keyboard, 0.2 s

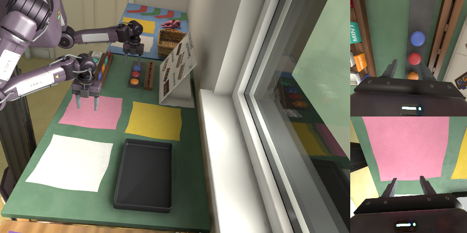R -266 760 967, -1 100 0, 100 1 1, 61. L -125 763 1419, 0 100 0, 100 0 0, 61. Base. Camera 846, 10 61 78, 99 -16 0

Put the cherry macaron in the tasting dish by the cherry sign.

L> d18 f19 s4
